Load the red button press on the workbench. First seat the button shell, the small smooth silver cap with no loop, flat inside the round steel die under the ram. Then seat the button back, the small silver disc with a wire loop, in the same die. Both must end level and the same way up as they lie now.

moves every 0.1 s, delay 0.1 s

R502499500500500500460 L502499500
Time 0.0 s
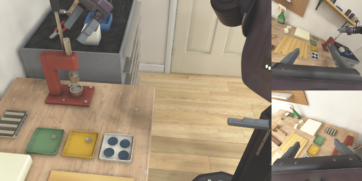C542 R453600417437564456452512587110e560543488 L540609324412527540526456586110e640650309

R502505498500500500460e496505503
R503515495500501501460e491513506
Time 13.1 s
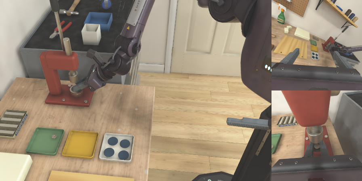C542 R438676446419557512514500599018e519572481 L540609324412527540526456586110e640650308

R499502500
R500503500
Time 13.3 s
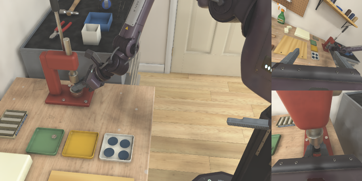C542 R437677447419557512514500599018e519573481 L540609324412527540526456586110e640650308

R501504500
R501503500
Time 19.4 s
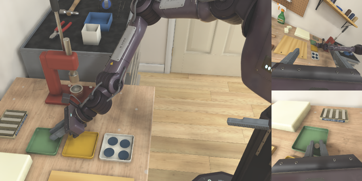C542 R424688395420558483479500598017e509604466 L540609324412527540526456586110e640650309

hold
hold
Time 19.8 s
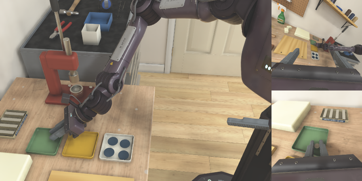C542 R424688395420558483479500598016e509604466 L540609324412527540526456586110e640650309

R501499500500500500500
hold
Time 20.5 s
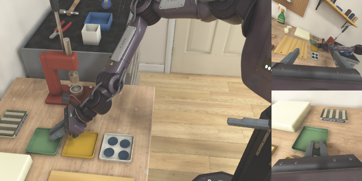C542 R424688395420557483479500598017e509604466 L540609324412527540526456586110e640650309

R511476516500502500500
R516476526500505500500
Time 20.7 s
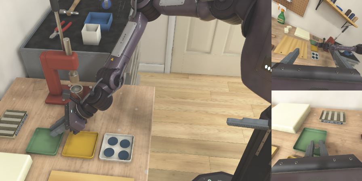C542 R425683397420557483479500598017e509601468 L540609324412527540526456586110e640650309

R522480535500508500500
R525485540500510500500
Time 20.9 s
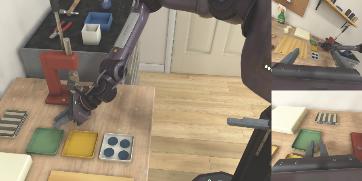C542 R429678403419557487484500599017e511595473 L540609324412527540526456586110e640650309

R527490543500511500500
R527494545500512500500
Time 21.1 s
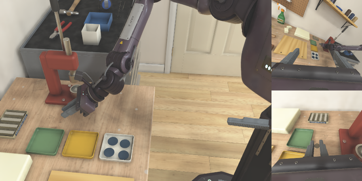C542 R435675413418558493492500600017e514588477 L540609324412527540526456586110e640650309

R527496545500513501500
R527497545500512501500
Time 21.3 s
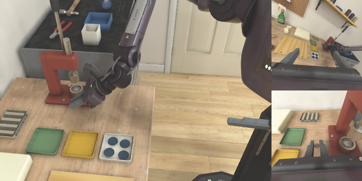C542 R441674423418557501501500600017e516581479 L540609324412527540526456586110e640650309

R524499541500509500500
R519500536501507500500
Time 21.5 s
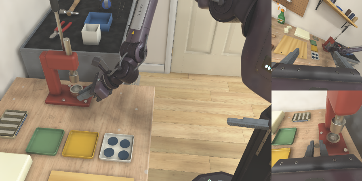C542 R446674432418557507510501600017e518576481 L540609324412527540526456586110e640650308

R511500530
R504500522500501500500
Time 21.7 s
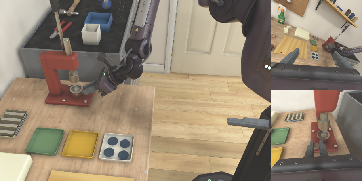C542 R450674440419557511514500599017e519571481 L540609324412527540526456586110e640650308

R500501514
R497500506
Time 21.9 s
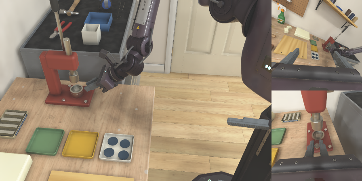C542 R450674444419557512514500599017e520569481 L540609324412527540526456586110e640650308

R498500502
R500499500
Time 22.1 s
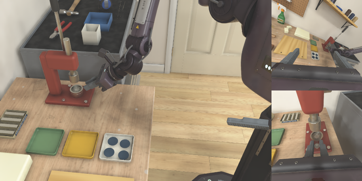C542 R449675445419557512514500599017e520568481 L540609324412527540526456586110e640650308

hold
hold
R490500501
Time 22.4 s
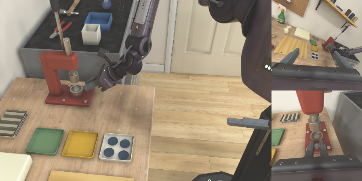C542 R449675445419557512514500599017e520568481 L540609324412527540526456586110e640650308

R479502503
R477503503
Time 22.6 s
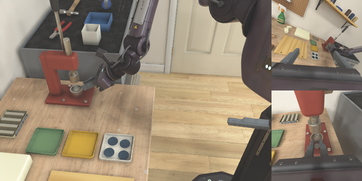C542 R446675445419557511514500599017e520569481 L540609324412527540526456586110e640650308

R481502503
R488501502
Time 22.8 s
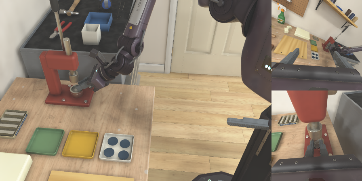C542 R440676446419557512514500599017e519571481 L540609324412527540526456586110e640650308

R494501501
R498502500
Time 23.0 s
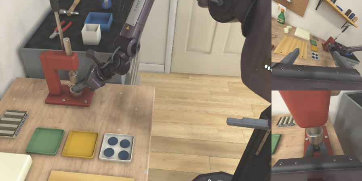C542 R438676447419557512514500599017e519572481 L540609324412527540526456586110e640650308

R500503500
hold
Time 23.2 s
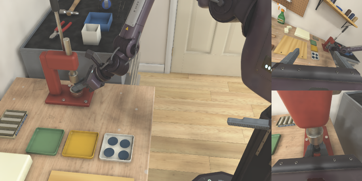C542 R437677447419557511514500599017e518573481 L540609324412527540526456586110e640650308

R502500500
hold
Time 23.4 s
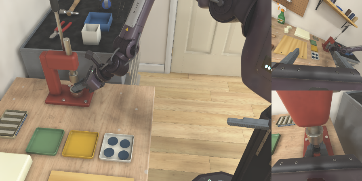C542 R437678447419557511514500599017e518574481 L540609324412527540526456586110e640650308

hold
R502498500500500500510
R501499500500500500503
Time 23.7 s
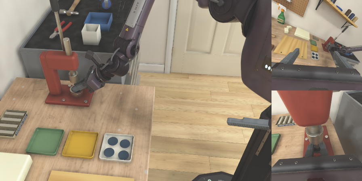C542 R437678447419557511514500599017e518574481 L540609324412527540526456586110e640650308

R501498500
R501496500
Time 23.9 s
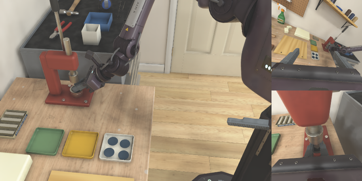C542 R437678447419558511514500599020e518574481 L540609324412527540526456586110e640650308

R503492500
R508490499
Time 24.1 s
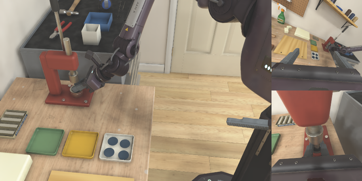C542 R437678447419558512514500599020e518574481 L540609324412527540526456586110e640650308

R515490498500500500540
R524488497500500499540
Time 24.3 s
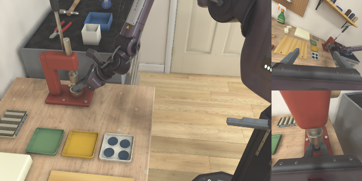C542 R439675446419557512514500599020e519572481 L540609324412527540526456586110e640650308

R531483496500500498540
R535478495499500493540e517471504
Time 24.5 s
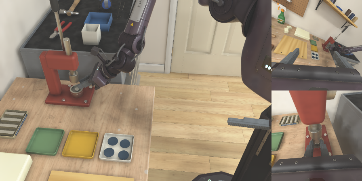C542 R445672446420558512514500599020e520568482 L540609324412527540526456586110e640650309

R537476494498500488540
R534477495498500488539
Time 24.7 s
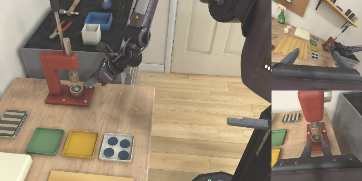C542 R452667444424564511514500599038e523562482 L540609324412527540526456586110e640650308

R529480497499500489500
R522485498499500492500
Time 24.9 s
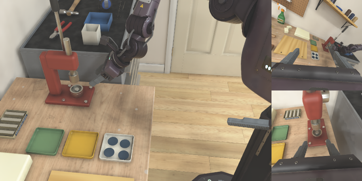C542 R459663443429570510514500599060e529554483 L540609324412527540526456586110e640650308

R514490499500500495500
R507495499500500498500
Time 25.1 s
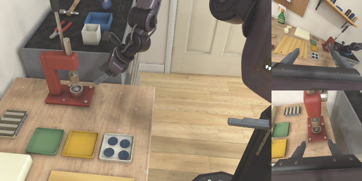C542 R463660443433574509514500599070e533550483 L540609324412527540526456586110e640650308

hold
R502499500
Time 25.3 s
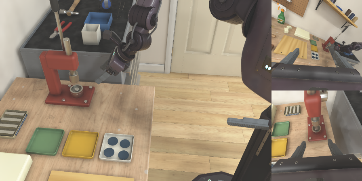C542 R464659443434574509514500599070e534549484 L540609324412527540526456586110e640650308

hold
hold
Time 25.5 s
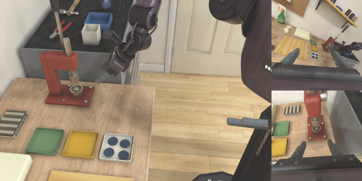C542 R464659443434574510514500599070e534549483 L540609324412527540526456586110e640650308

hold
hold
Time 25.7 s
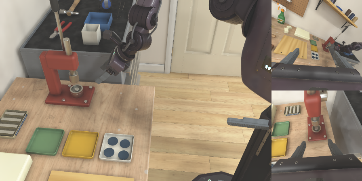C542 R464659443434574509514500599070e534549483 L540609324412527540526456586110e640650308

hold
hold
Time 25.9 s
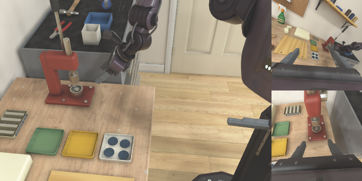C542 R464659443434574509514500599070e534549483 L540609324412527540526456586110e640650308

hold
hold
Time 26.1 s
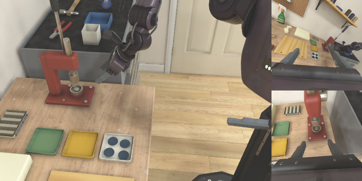C542 R464659443434574509514500599070e534549483 L540609324412527540526456586110e640650308

done
